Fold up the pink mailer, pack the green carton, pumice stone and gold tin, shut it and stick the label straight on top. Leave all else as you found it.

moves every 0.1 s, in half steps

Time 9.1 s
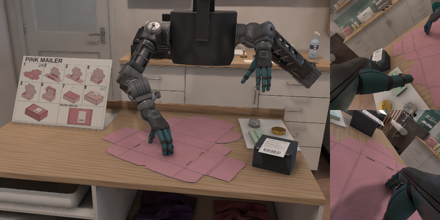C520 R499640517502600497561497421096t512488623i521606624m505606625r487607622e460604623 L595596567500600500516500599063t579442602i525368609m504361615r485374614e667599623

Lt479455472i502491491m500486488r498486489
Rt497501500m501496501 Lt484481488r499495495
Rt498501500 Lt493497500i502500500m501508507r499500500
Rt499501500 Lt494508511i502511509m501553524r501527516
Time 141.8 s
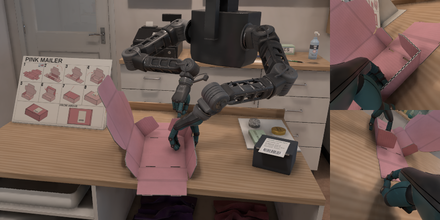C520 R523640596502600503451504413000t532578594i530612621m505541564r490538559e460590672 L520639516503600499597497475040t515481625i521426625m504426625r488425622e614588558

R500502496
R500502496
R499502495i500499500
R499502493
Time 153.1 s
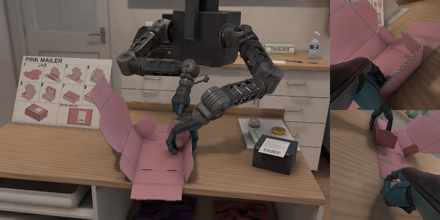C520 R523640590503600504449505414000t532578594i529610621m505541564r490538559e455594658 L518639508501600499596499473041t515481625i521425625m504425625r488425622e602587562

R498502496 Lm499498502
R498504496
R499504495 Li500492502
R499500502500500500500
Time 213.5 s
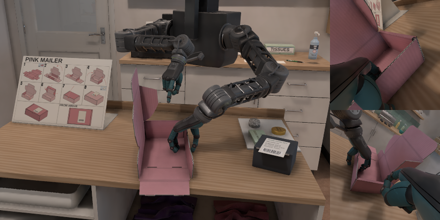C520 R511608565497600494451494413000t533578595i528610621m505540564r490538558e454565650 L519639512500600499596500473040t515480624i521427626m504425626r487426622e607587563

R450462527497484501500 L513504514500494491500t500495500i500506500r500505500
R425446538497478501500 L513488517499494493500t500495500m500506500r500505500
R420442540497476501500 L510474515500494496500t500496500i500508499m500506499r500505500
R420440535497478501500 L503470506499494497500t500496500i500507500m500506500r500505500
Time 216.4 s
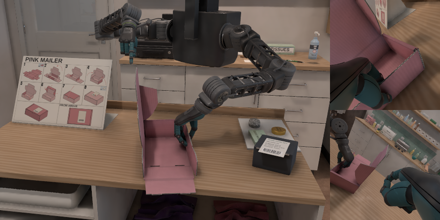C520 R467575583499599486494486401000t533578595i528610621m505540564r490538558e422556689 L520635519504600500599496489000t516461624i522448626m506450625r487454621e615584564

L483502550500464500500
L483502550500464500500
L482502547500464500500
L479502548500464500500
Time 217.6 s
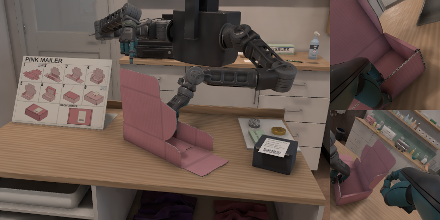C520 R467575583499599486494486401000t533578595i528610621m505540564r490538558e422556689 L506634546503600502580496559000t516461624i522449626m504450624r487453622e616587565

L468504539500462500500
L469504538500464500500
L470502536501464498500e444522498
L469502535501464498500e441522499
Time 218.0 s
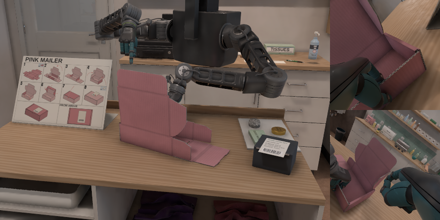C520 R467575583499599486494486401000t533578595i528610621m505540564r490538558e422556689 L500634554501600503563497578000t516461624i521449626m504450624r487453622e607593565

L468504532499462497500e435524502
L469504531498464499500t502467483m501506497e433526505
L472504528500470500500
L479504520501476498500
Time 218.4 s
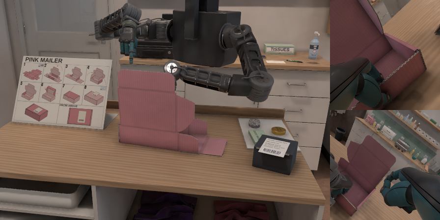C520 R467575583499599486494486401000t533578595i528610621m505540564r490538558e422556689 L494634560501600503543497590000t516461624i521449626m505450625r487453622e595597566

L488504509501486498500
L495504504501494498500
hold
hold
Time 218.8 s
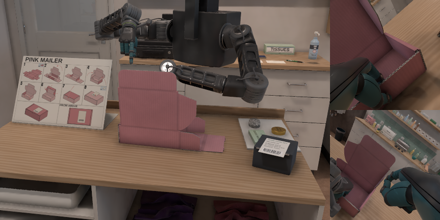C520 R467575583499599486494486401000t533578595i528610621m505540564r490538558e422556689 L492634561501600503537497593000t516461624i522449626m505450625r487453622e591599566

hold
L502502501t501482493i498511495m500503498r501503499
L502500501t501500500i500501500m500501500r500501500
L501498498t500502500i501498500m500498500r500498500
L501490498t500504500i501495500m500496500r500497499
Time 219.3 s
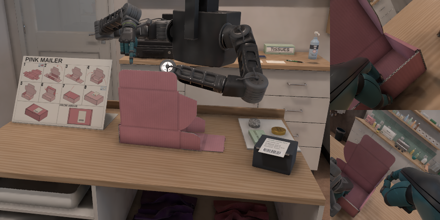C520 R467575583499599486494486401000t533578595i528610621m505540564r490538558e422556689 L492634561501600503537496593001t516464625i522448626m505449625r487452622e591598566

L501452498t499509500i500488499m500492499r499486499
L503414502t499521499i501475498m500479500r498474500
L523398508t500515500i500480499m500482501r500478501
L548410516t500508500i499489499m499487501r502487500e523464483
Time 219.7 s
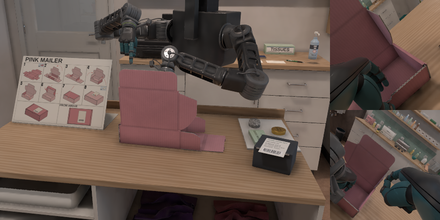C520 R467575583499599486494486401000t533578595i528610621m505540564r490538558e422556689 L494620562501600503537497593037t515481624i522427625m505431625r486429622e590595564

R502500501 L576430525t500501500
L587450529t500499500
L579468527
L560478520e552474497
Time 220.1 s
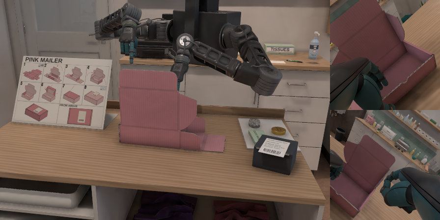C520 R467575583499599486494486401000t533578595i528610621m505540564r490538558e422556689 L511608567501600503537497593041t515481624i521425625m504426625r488425622e601590563

L533488512e530476496
hold
hold
hold
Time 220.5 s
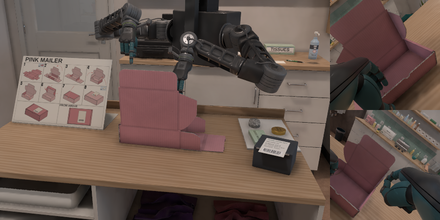C520 R467575583499599486494486401000t533578595i528610621m505540564r490538558e422556689 L514607568501600503537496593041t515481624i521425625m504426625r488425622e605587562

hold
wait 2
L500498500
hold
hold
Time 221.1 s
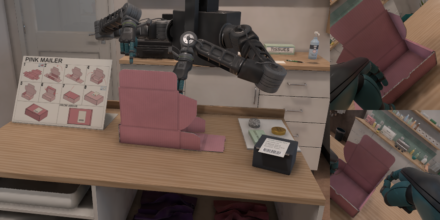C520 R467575583499599486494486401000t533578595i528610621m505540564r490538558e422556689 L514607568501600504537496593041t515481624i521425625m504426625r488425622e605587562

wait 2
R500502500
Re498494503 L498502499e503494502
Re497488505 Le505486503
Re497484505 Le509480505
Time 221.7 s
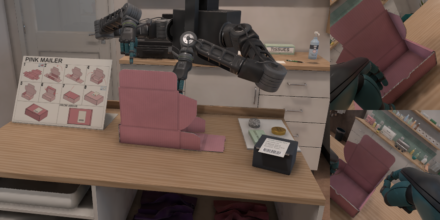C520 R467575583499599486494486401000t533578595i528610621m505540564r490538558e422555690 L514607568501600504537496593040t515481624i521425625m504426625r488425622e606585563

Re497484505 Le510478506
Re497480505 Le512474507
R500502500e499478506 Le512472507
Re499478506 Le512470507
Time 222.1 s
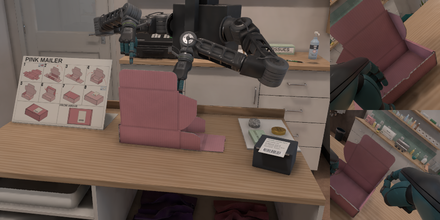C520 R467575583499599486494486401000t533578595i528610621m505540564r490538558e421551691 L514607568501600504537496593040t515481624i521425625m504426625r488425622e608580564

Re499478506 Le511470509
Re499478506 Le511468509
Re499478506 Le509470508
R500500500e500478504 L501500498e509472505
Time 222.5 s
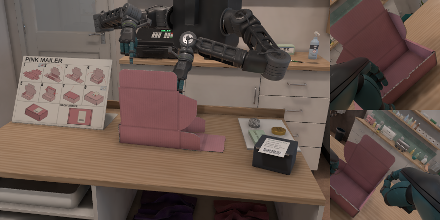C520 R467575583499599486494486401000t533578595i528610621m505540564r490538558e421547692 L514607568501600504537496593040t515481624i521425625m504426625r488425622e610574565

Re500482504 Le507476504
R500498500e500486504 Le504480505
Re501492503 L500498500
hold
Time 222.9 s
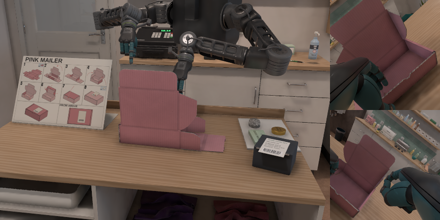C520 R467575583499599486494486401000t533578595i528610621m505540564r490538558e421544692 L514607568501600504537496593040t515481624i521425625m504426625r488425622e611570566

hold
hold
hold
hold
hold
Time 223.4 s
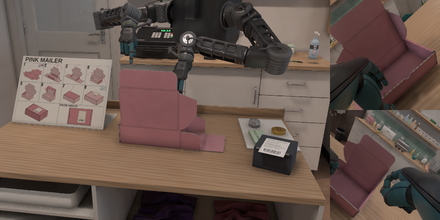C520 R467575583499599486494486401000t533578595i528610621m505540564r490538558e421544693 L514607568501600504537496593040t515481624i521425625m504426625r488425622e611569566

R499500502 L497500501
R494500503 L492500502 B499501502
R484500507500502500500 L484500504500502500500 B498502506
R476500514500504500500 L475500507500504500500 B498504510
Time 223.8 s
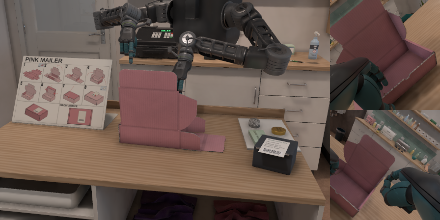C520 R467575584499599486494486401000t533578595i528610621m505540564r490538558e421544693 L513607568501600504537496593040t515481624i521425625m504426625r488425622e610570567

R470500520501506498500 L467500509500506500500 B497505513
R462498522500508500500 L460500509500506500500 B496507516
R459500527500508500500 L452500516500508500500 B495508519
R454500529500508500500e488490541 L447500516500508500500 B495509521
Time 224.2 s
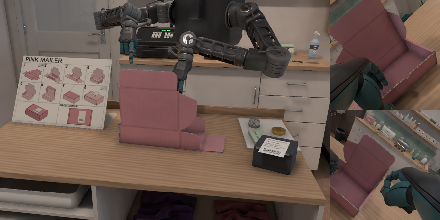C520 R467575584499599486494486401000t533578595i528610621m505540564r490538558e422544693 L513607568501600504537496593040t515481624i521425625m504426625r488425622e611572568

R448500530500508500500 L443498516500510500500 B495509522
R444498533500510500500 L441500519500510500500 B495509523
R445498536500510500500 L439498518500510500500e443502500 B495510524
R447500537500510500500 L441502519500508500500e443500500 B495510524
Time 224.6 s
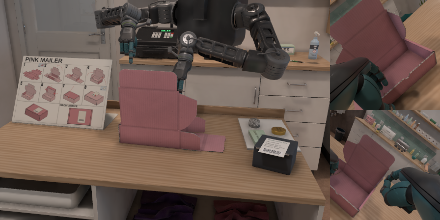C520 R466575584499599486494486401000t533578595i528610621m505540564r490538558e423542694 L513607568502600504537496593040t515481624i521425625m504426625r488425622e610575571

R449500533500508500500 L442500517499508502500 B495510523
R452502532500508500500 L445500519499510502500 B496509522
R454500532500508500500 L450500520500508500500 B496509520
R460498526500506500500 L456498512500506500500 B496508518
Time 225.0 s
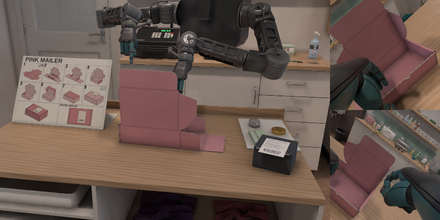C520 R467575583499599486494486401000t533578595i528610621m505540564r490538558e424542695 L514607568502600503536496593041t515481624i521425625m504426625r488425622e611576573

R467500522500506500500 L463500513500506500500 B497507515
R474500517 L471500511 B499505512
R480500511500504500500 L478500506500504500500 B499503508
R487498506 L486500504 B499502505
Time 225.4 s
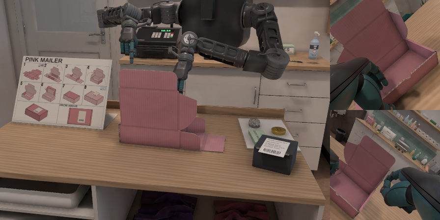C520 R467575583499599486494486401000t533578595i528610621m505540564r490538558e426542695 L514607568501600503537496593041t515481624i521425625m504426625r488425622e611576575

hold
R500500500
hold
hold
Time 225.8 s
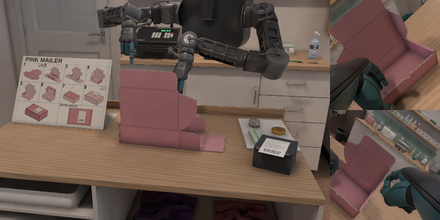C520 R467575583499599486494486401000t533578595i528610621m505540564r490538558e426542695 L514607568501600504537496593041t515481624i521425625m504426625r488425622e612576575

hold
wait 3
Rt500499501
Rt499486514i498499501m500498510r500498504
Rt495462528i495497502m500508537r500497524
